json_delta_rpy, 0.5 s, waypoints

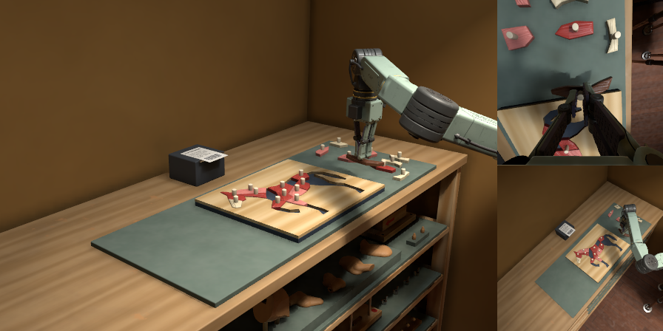R 649 77 96, 0 0 -100, -98 17 0, 9. Base. Camera -118 1448 617, 61 -71 -34, -76 -65 0

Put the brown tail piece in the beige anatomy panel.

{"arm": {"position": {"x": 13.8, "y": 14.5, "z": 3.6}, "rotation": {"roll": 0.2, "pitch": 0.2, "yaw": 43.5}, "grip": 0.00}, "base": {"forward": 0.0, "left": 0.1, "turn_left": 0.0}}
